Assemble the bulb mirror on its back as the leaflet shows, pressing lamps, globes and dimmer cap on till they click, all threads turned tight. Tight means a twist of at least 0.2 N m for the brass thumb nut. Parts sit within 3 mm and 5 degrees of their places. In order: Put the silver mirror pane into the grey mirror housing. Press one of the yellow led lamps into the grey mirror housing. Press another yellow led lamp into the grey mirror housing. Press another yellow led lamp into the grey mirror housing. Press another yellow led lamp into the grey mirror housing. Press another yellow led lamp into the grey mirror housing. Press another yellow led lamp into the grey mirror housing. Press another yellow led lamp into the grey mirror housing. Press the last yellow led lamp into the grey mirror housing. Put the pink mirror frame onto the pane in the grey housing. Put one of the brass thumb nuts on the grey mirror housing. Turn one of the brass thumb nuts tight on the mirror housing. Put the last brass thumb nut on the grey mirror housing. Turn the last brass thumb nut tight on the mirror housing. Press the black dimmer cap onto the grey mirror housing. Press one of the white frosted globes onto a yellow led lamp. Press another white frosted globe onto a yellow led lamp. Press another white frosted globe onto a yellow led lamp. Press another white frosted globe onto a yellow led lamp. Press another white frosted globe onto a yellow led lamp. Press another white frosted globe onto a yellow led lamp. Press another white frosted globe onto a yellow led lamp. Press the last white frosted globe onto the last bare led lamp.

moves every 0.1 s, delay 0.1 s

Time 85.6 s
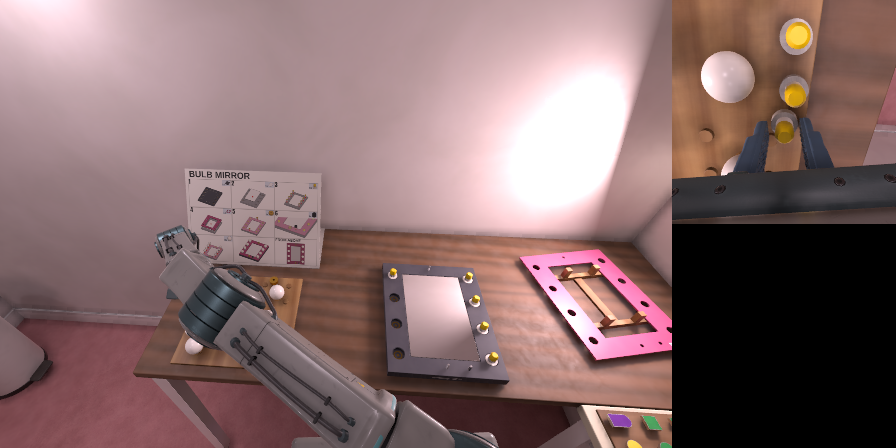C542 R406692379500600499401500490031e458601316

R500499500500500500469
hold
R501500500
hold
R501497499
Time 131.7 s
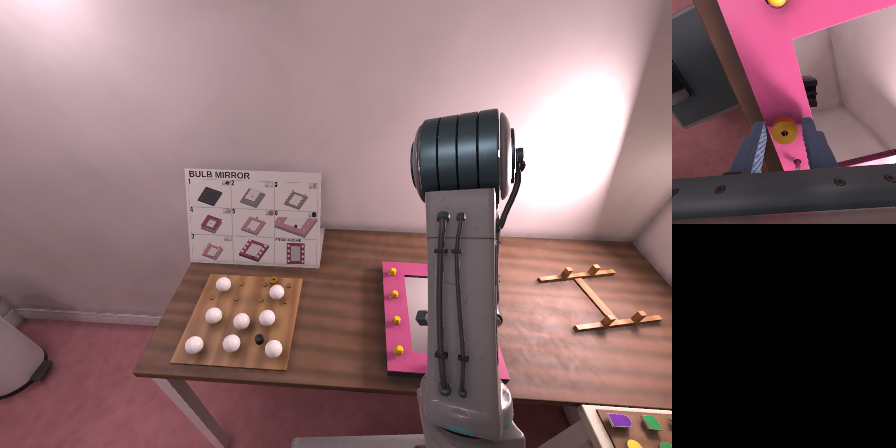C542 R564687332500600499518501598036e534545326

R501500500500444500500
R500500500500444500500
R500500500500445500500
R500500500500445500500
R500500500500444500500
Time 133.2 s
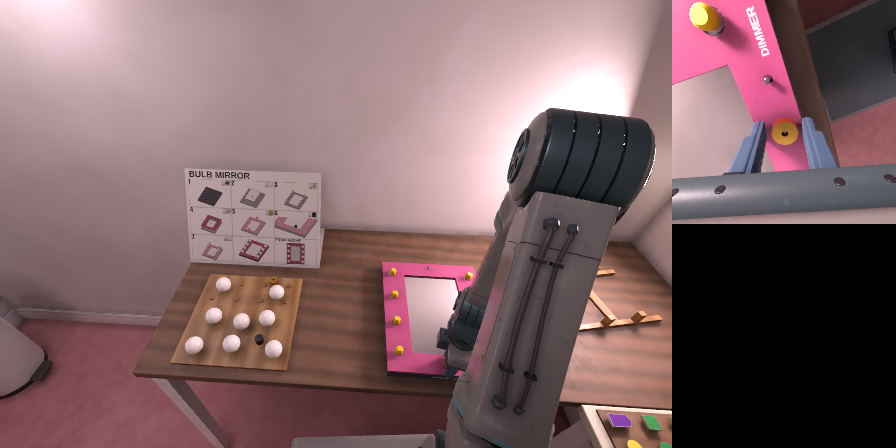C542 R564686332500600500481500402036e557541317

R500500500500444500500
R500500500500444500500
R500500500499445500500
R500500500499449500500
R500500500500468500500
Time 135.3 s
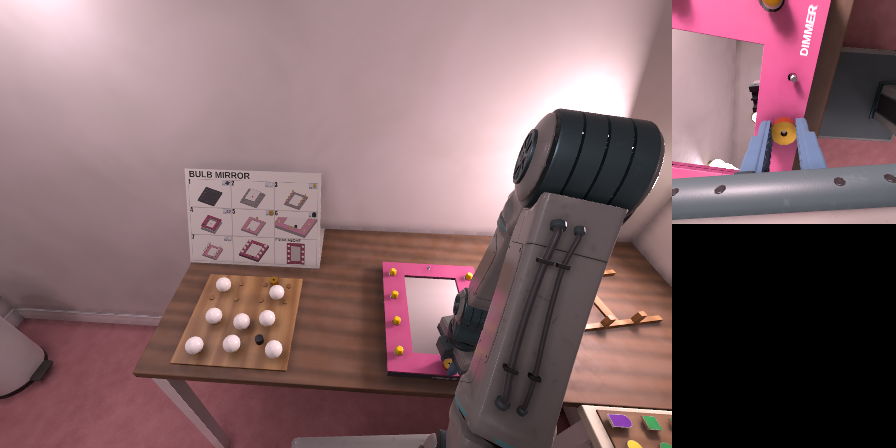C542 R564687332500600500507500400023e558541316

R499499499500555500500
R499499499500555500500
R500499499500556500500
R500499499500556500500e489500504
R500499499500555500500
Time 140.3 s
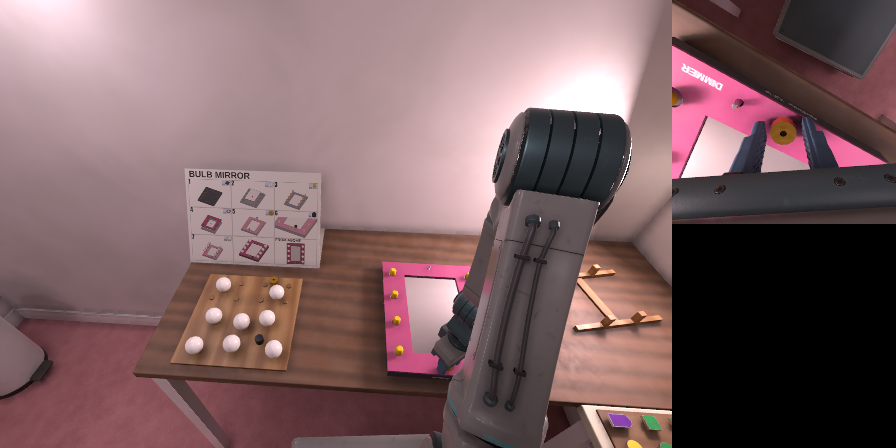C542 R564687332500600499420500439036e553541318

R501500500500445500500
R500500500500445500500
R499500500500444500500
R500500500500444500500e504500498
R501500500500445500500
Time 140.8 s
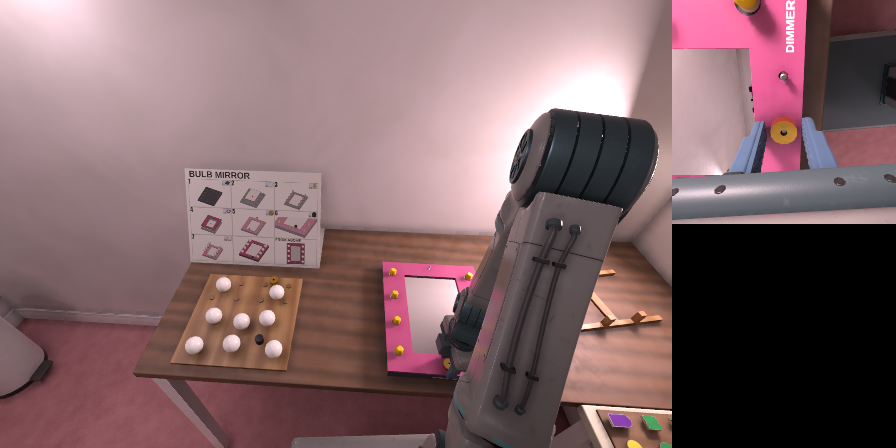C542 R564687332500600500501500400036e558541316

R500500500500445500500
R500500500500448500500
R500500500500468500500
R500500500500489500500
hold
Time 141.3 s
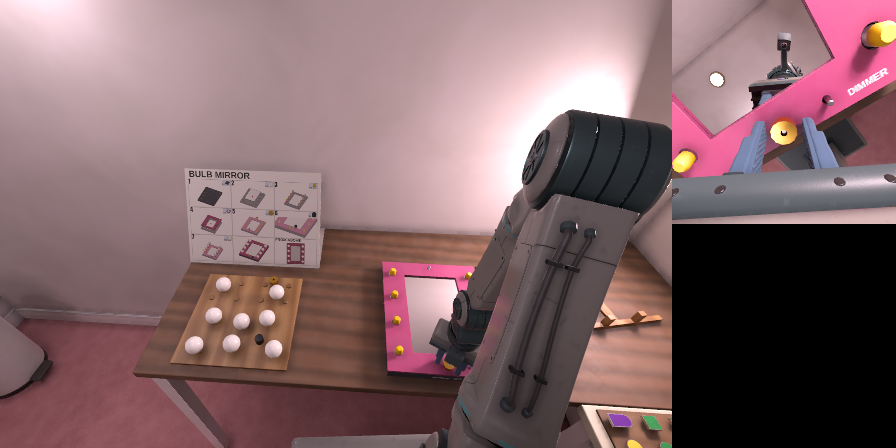C542 R564687332500600500585500448036e561541315

hold
hold
R500499500500500500464
hold
hold
hold
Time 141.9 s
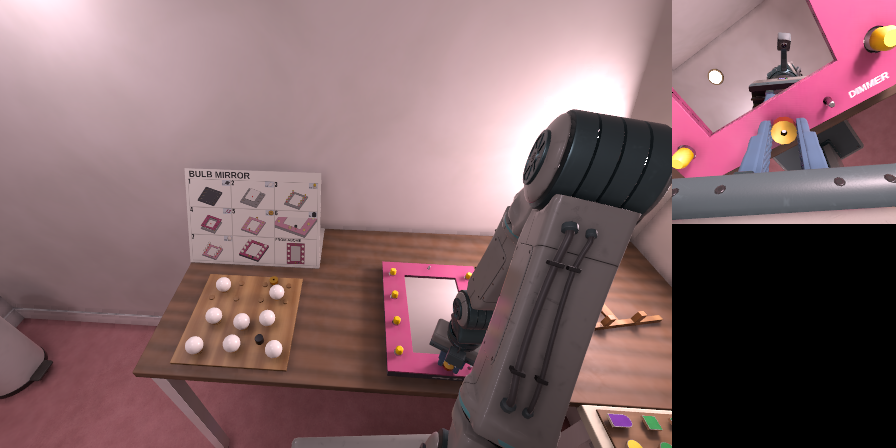C542 R564686332500600500586500449024e561541315

R500500500500504500500
R500500499500523500500
R500500499500544500500
R500500499500554500500
R500500499500556500500
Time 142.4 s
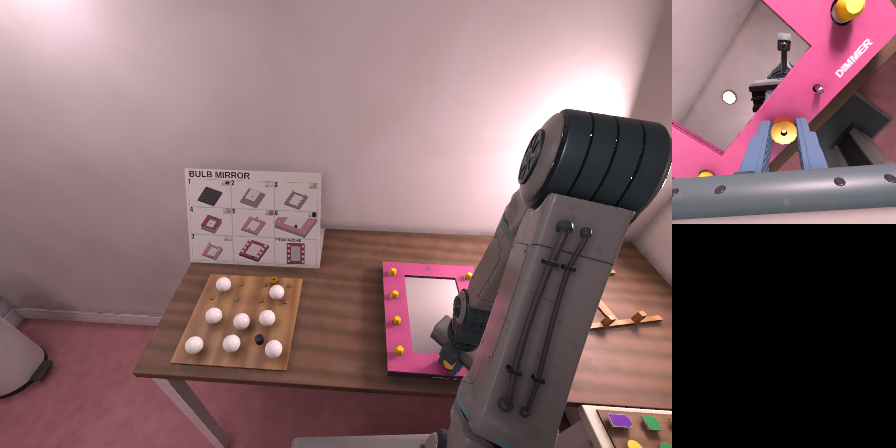C542 R564687332500600500556500417024e560541315

R500500499500556500500
R500500499500556500500
R500500499500556500500
R500500499500556500500
R500500499500556500500
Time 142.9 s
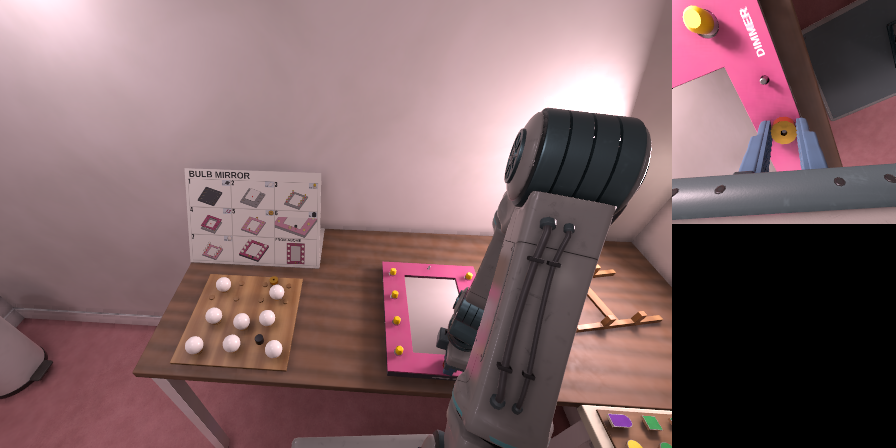C542 R564687332500600500457500410024e556541317

R500500499500556500500
R500500499500556500500
R500500499500556500500
R500500499500556500500e486501506
R500500498500555500500
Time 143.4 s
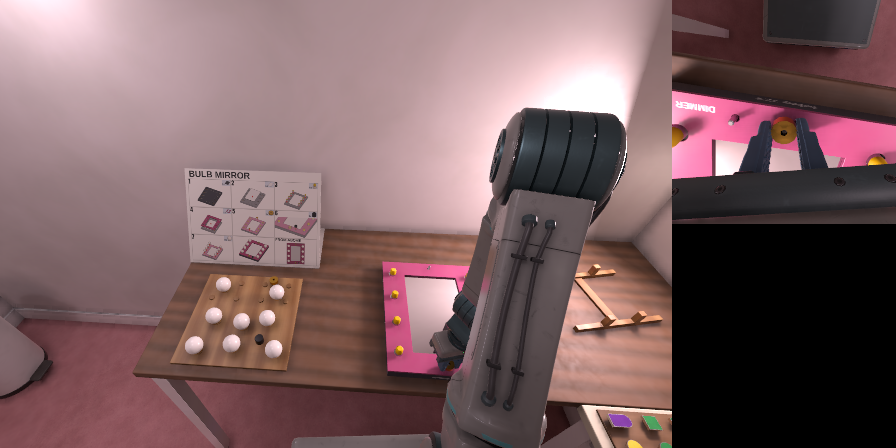C542 R564687332500600500400500492024e553541318

R499500498500555500500
R499500498500556500500
R500500499500556500500
R500500499500555501500
R500500499500555501500e476506510
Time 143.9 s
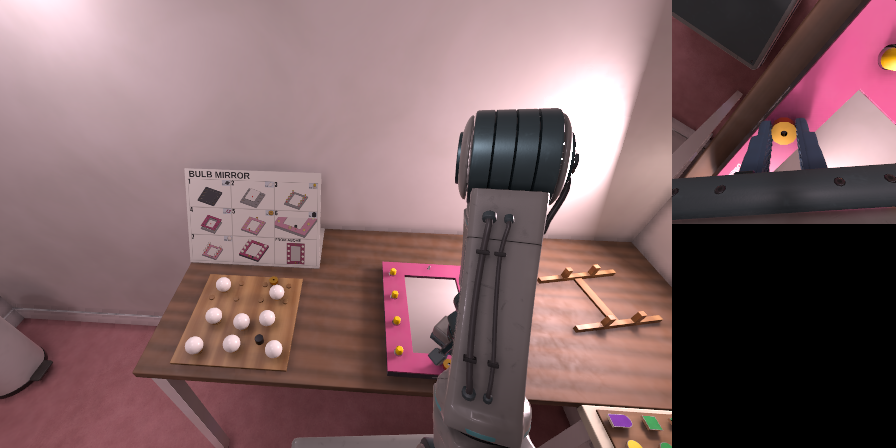C542 R564687332500600500443500582023e544542322

R500500499500556500500
R500500499500556500500
R500500498500556500500
R500500498499556500500
R500500498499556500500
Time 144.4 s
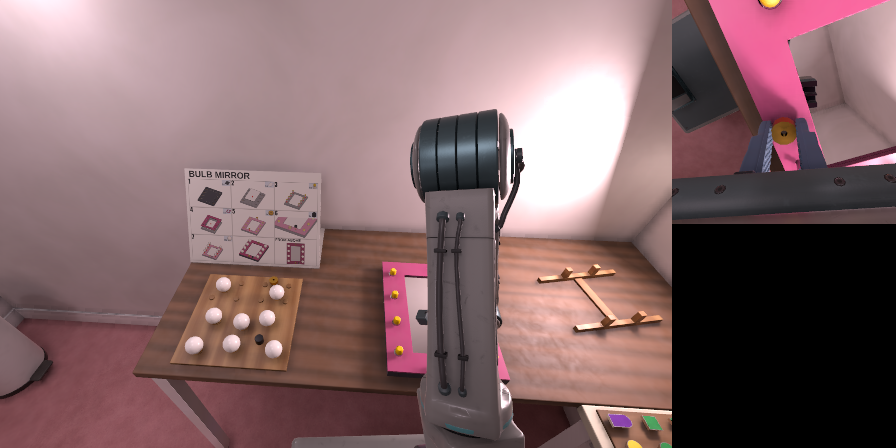C542 R564687332500600500542500591023e534545326

R499500498500555500500
R499500498500555500500
R499500498500556500500e486506505
R499500497499556501500
R499500497499556501500
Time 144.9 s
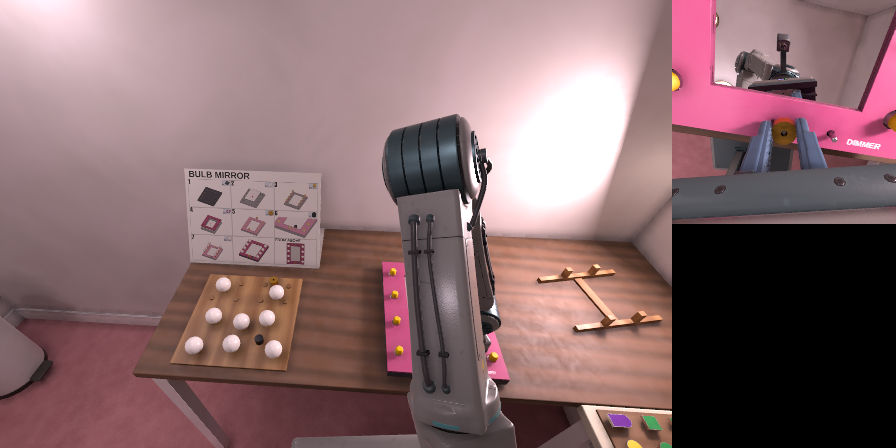C542 R564687332500600500598500520023e526548329

R499500497499552501513
R499500497500532500500
R499500498500511500500
hold
R500500500499496501500
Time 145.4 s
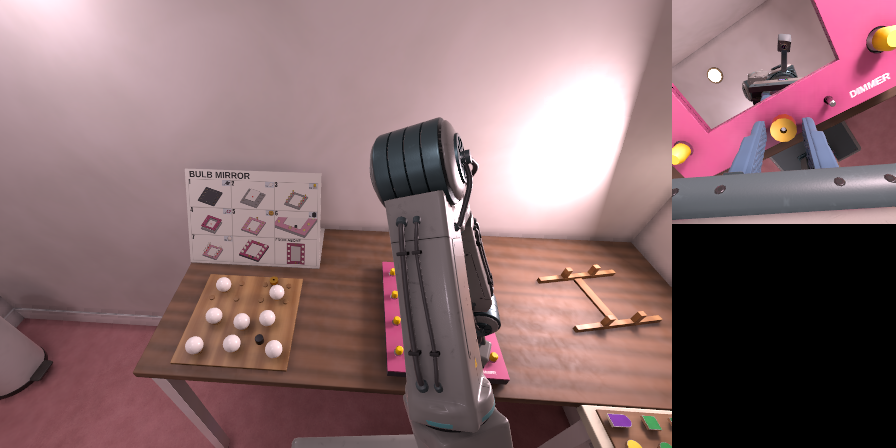C542 R564687331500600500588500452036e523550330

R500500500500477500500e501500500
R500500500500456500500
R500500500500446500500
R500500500500444500500
R500500500500444500500
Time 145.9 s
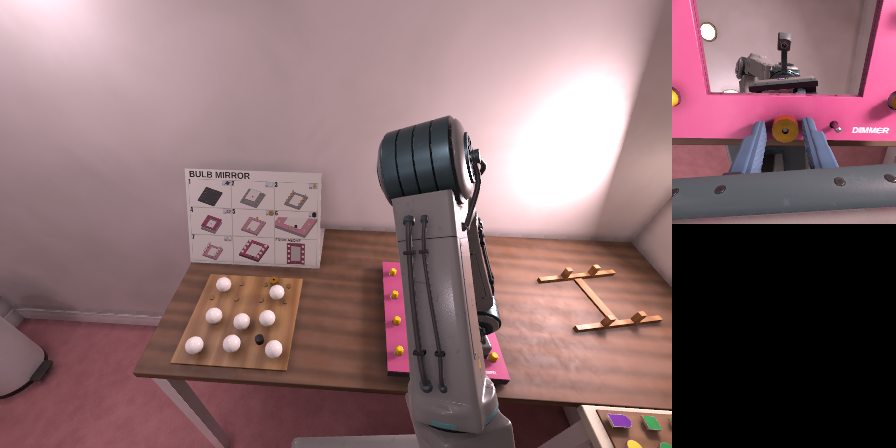C542 R564687331500600500600500503036e525549329

R500499500500444500500
R501500501500444500500
R501500500500444500500
R500500500500444500500e512495495
R500500500500444500500
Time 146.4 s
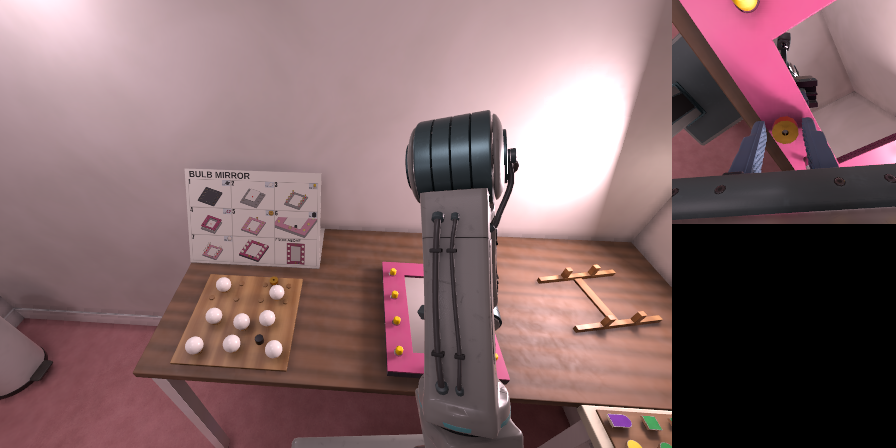C542 R564687331500600500538501592036e533546327

R500500500500444500500
R500500500500444500500
R500500500500444500500
R500500500500444500500
R500500500500444500500
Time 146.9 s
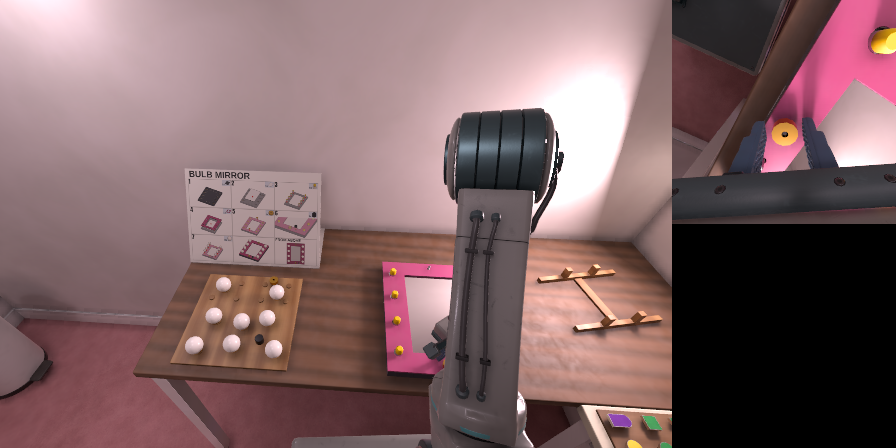C542 R564687332500600500439500579036e542543323

R500500500500445500500
R500500500499445500500
R500500500499444500500
R500500500500444500500
R501500500500445500500
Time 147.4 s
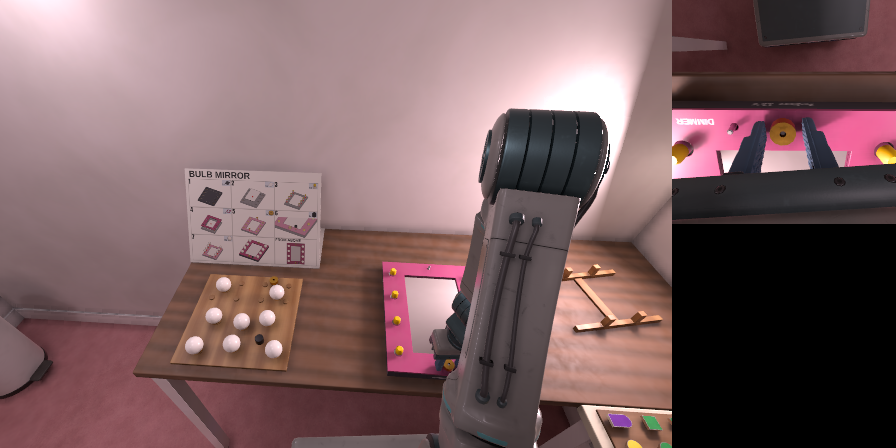C542 R564687331500600499401500487036e550542320

R501500500500445500500
R500500500500445500500
R500500500500445500500
R500500500500444500500
R500500500500444500500
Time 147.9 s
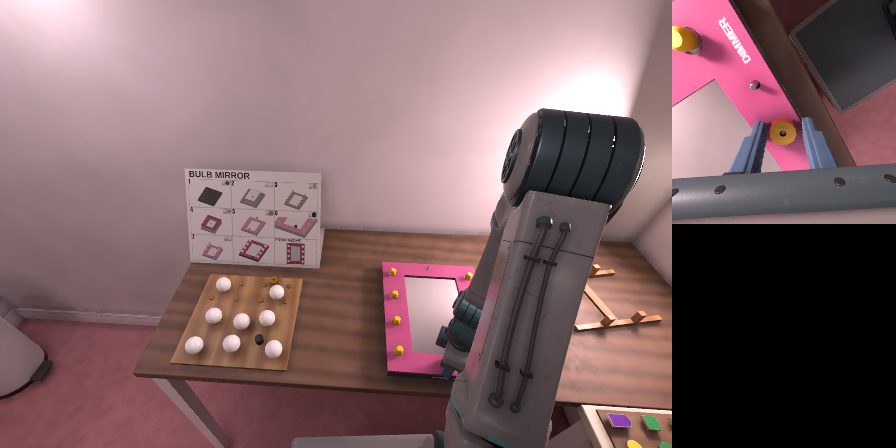C542 R564687332500600499451499413036e556541318

R500500500500445500500
R500500500500445500500e503500498
R500500500500445500500
R500500500500444500500
R500500500500448500500
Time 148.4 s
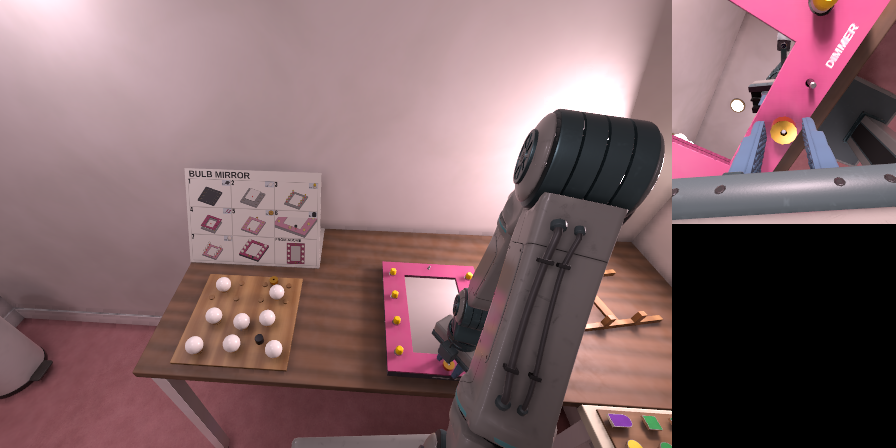C542 R564687332500600500560500420036e559541316

R500500500500468500500
R500500500500489500500
hold
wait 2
R500499500500500500464
hold
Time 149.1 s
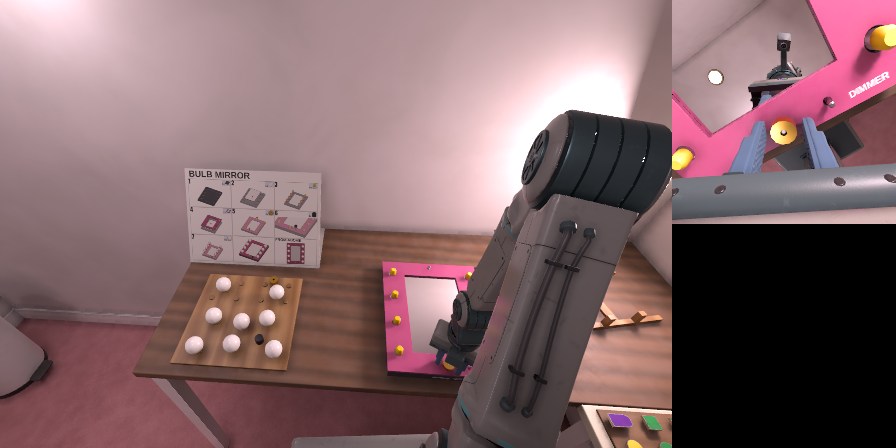C542 R564687332500600500586500449036e561541315

hold
hold
R500500500500504500500
R500500500500523500500
R500500499500544500500
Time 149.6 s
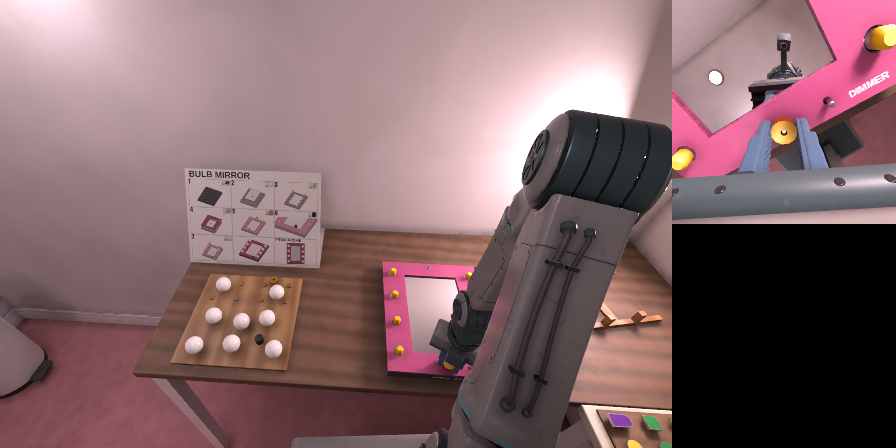C542 R564687332500600500585500447024e560541315

R500500499500554500500
R500500499500556500500
R500500499500556500500
R500500499500556500500
R500500499500556500500
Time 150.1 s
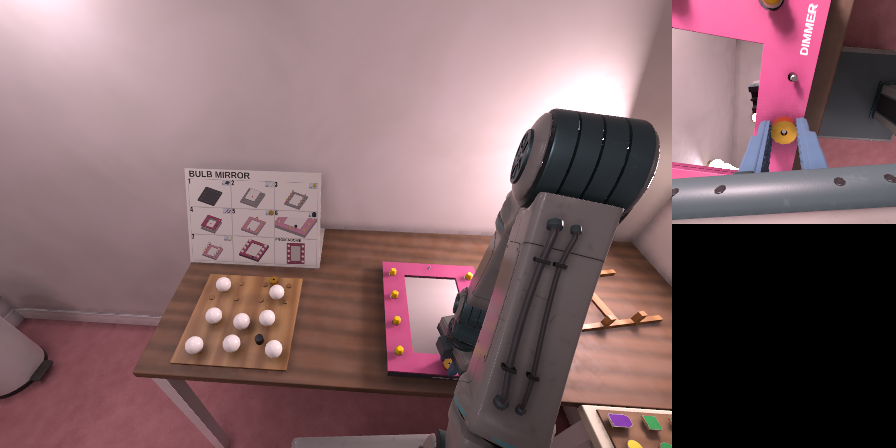C542 R564687332500600499508499400024e558541317

R500500499500556500500
R500500499500556500500
R500500499500556500500
R500500499500556500500e490500505
R500500498500556500500
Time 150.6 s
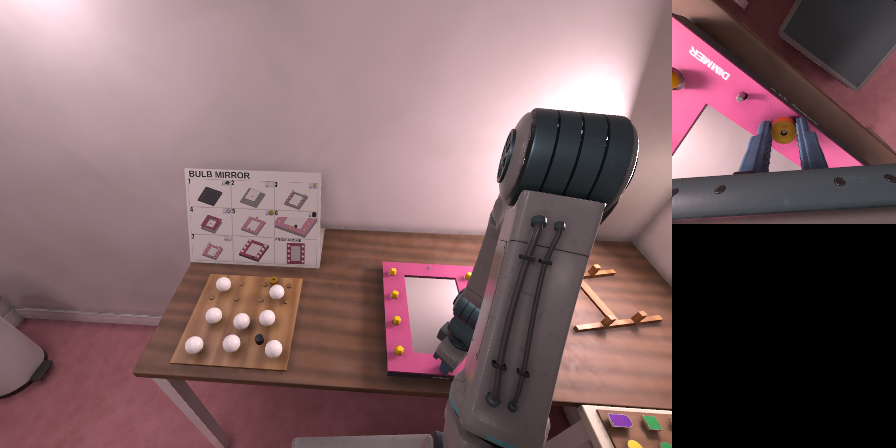C542 R564687332500600499418499443024e554541318

R500500498500556500500
R499500498500555500500
R499500498500555500500e482502507
R499500498500556500500
R499500498500556500500
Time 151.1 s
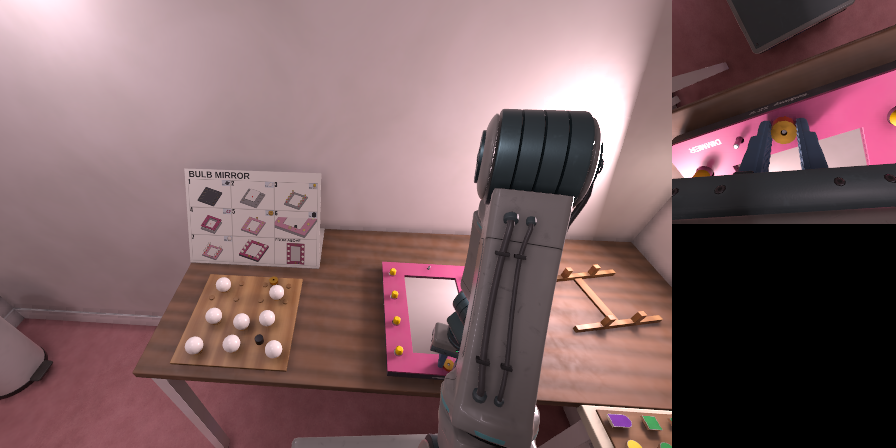C542 R564687332500600500409500542024e548542321

R499500498499556501500
R499500498500556501500
R499500498500556500500
R499500498500556500500
R499500498500556500500e481506507
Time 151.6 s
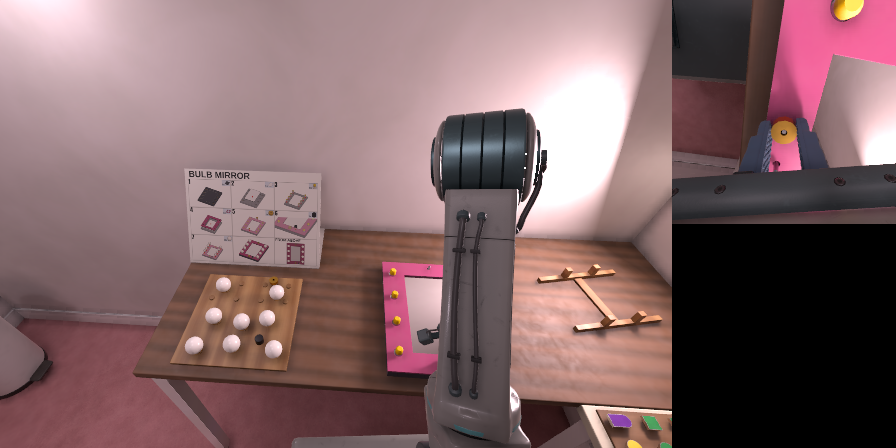C542 R564687332500600500491500600024e538545325

R499500498500555501500
R499500498500556501500
R499500498499556500500
R499500498499556500500e483507505
R499500498500556500500
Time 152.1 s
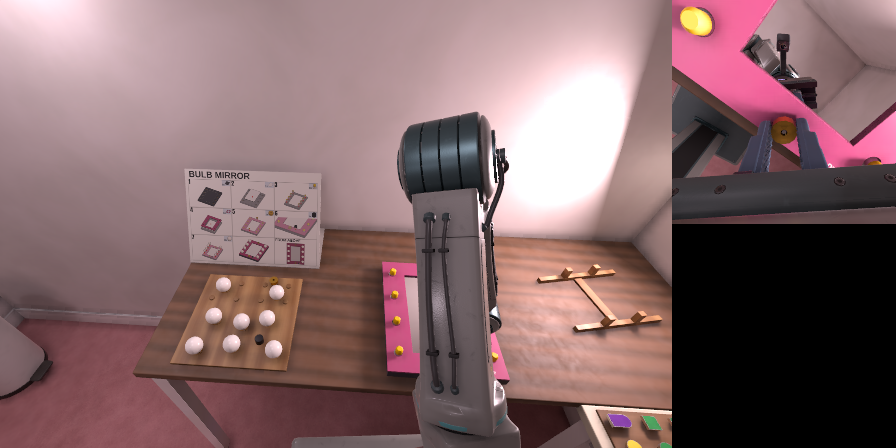C542 R564687332500600500581500558024e530547328

R499500498500556500500
R499500498499556501500
R499500498499552501512
R499500498500532500500
R499500498500512500500
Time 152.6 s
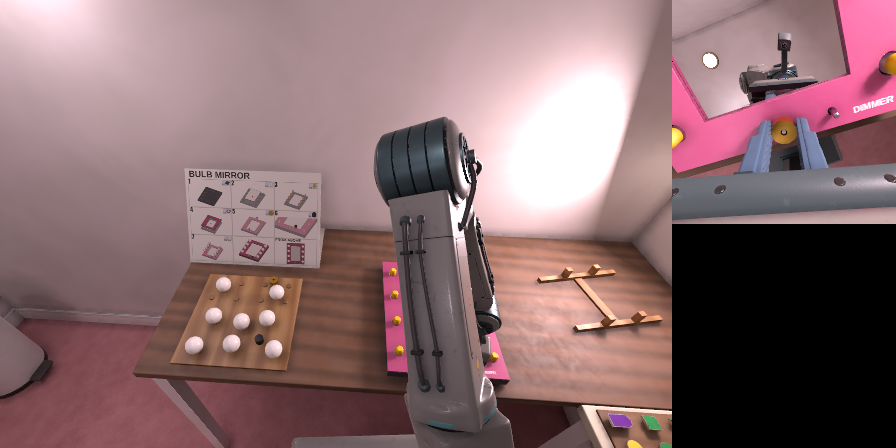C542 R564687331500600500592500461026e524550330

hold
R500500500499496500500
R500500500500478500500e500500500
R500500500500458500500
R500500500500449500500
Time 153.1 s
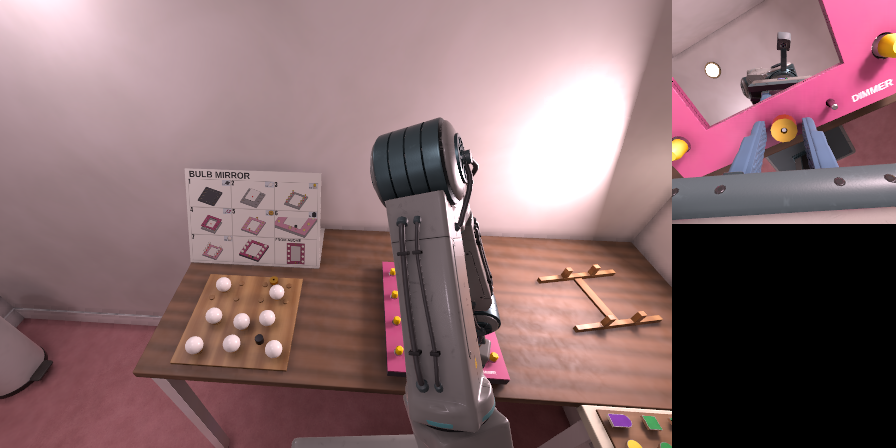C542 R564687331500600499593500463036e524550330

R500500500500447500500
R500500500500447500500
R501499500500447500500
R500499500500447500500
R500500500500447500500e510496497
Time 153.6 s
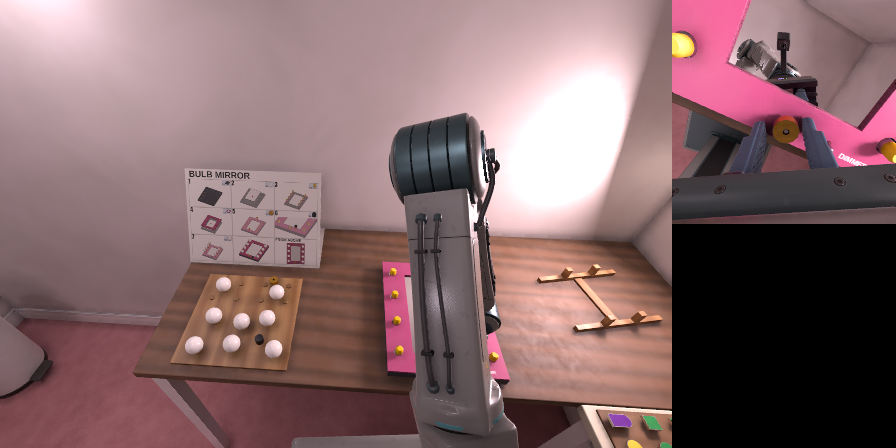C542 R564687331500600500583500556036e529547328

R500500500500448500500
R500500500500448500500
R500500500500447500500
R500500500500447500500
R500500500500447500500
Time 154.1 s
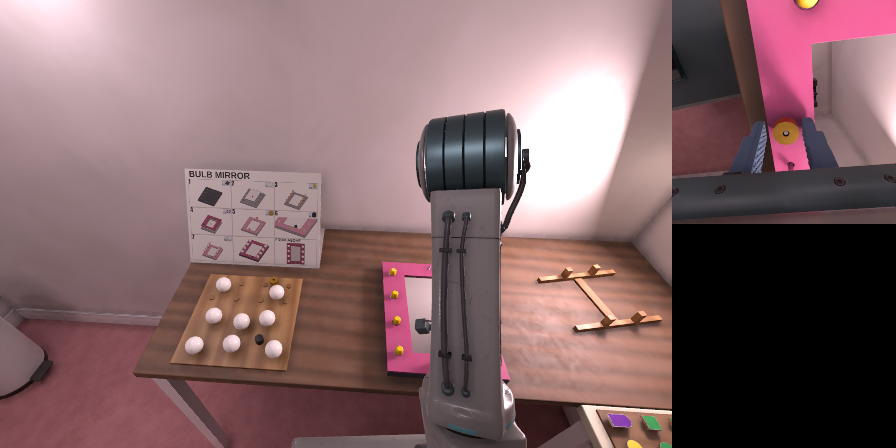C542 R564687331500600500499500600036e536545325

R500500500499447500500
R501500500499448500500
R500500500500448500500
R500500500500448500500
R500500500500447500500
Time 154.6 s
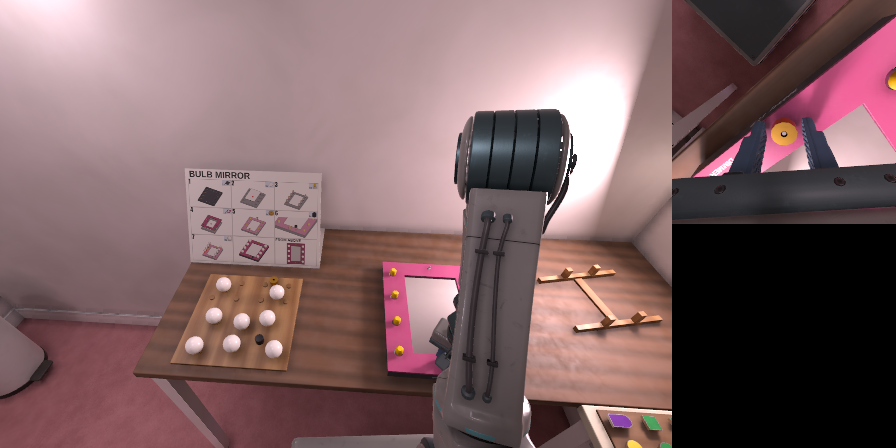C542 R564687331500600499417500555036e546543322

R500500500500447500500
R501500500500448500500
R500500500500448500500
R500500500500448500500
R500500500500448500500
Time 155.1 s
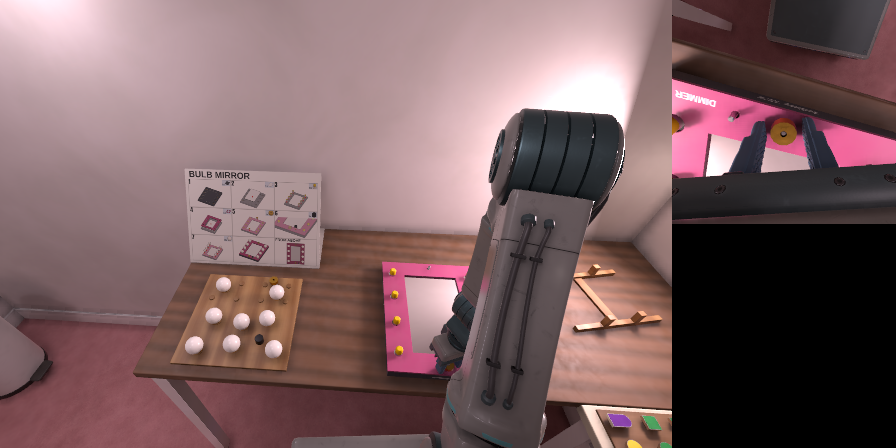C542 R564687332500600500408500461036e553542319

R500500500500448500500
R500500500499448500500
R500500500499448500500
R500500500500448500500
R500500500500452500500
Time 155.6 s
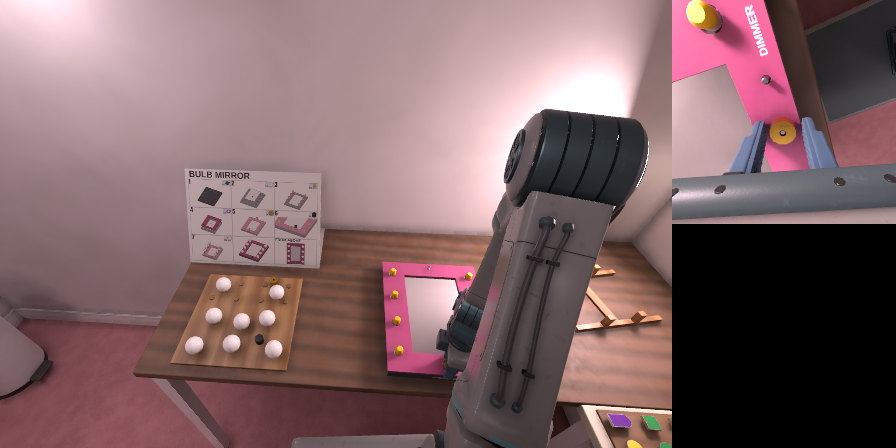C542 R564687332500600499482499402036e557542317

R500500500500470500500
R500500500500489500500
hold
hold
hold
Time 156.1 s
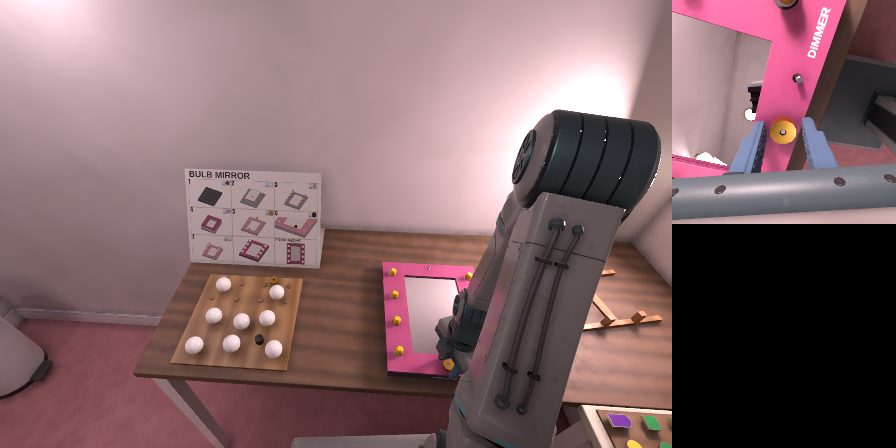C542 R564687332500600499528499404036e559542317

R500500500500500500464
hold
hold
hold
R500500500500504500500
R500500500500522500500
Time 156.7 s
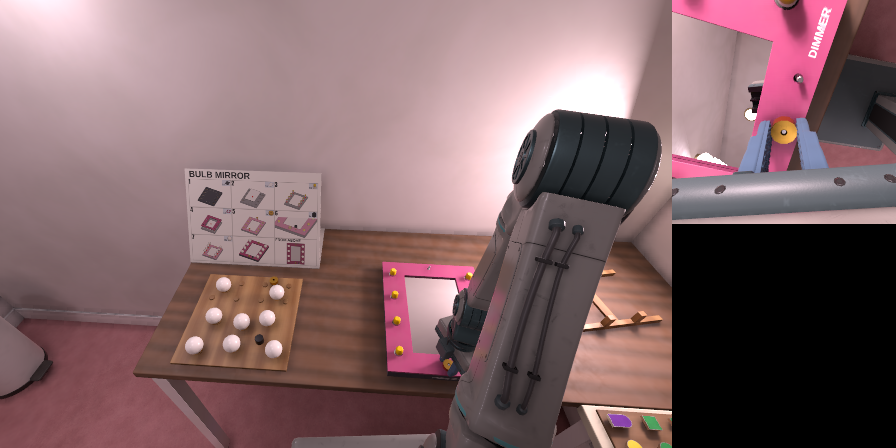C542 R564687332500600499528499404024e558542317

R500500500500541500500
R500500499500550500500
R500500499500552500500
R500500499500552500500
R500500499500552500500
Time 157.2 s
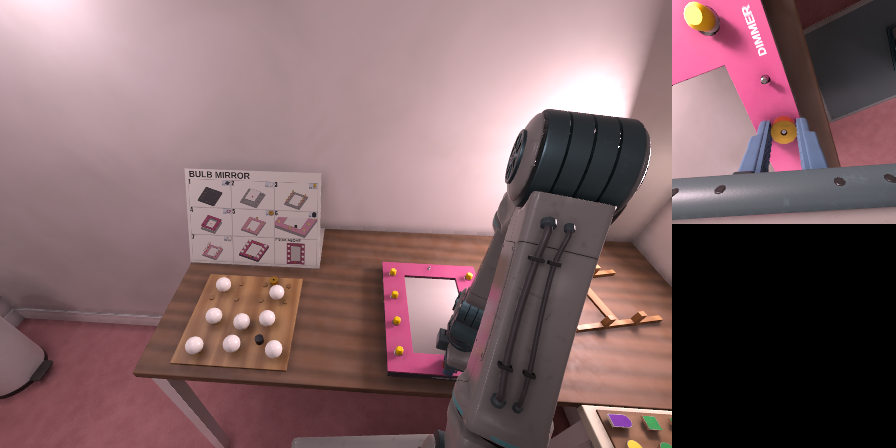C542 R564687332500600499460499408024e557542317

R500500499500552500500
R500500499500552500500
R500500499500552500500
R500500499500552500500e489501504
R499500498500552500500
